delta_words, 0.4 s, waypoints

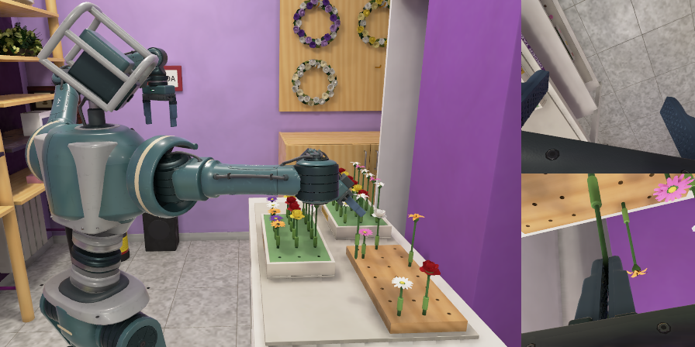R 283 397 1035, 71 70 2, -3 1 100, 4. L -338 175 1300, 0 100 0, -83 0 55, 110. Base. Camera 639, 0 26 96, 100 0 0

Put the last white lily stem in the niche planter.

R left 99 down 12 away 72 tipaway 0 close 4 L right 0 B500500500
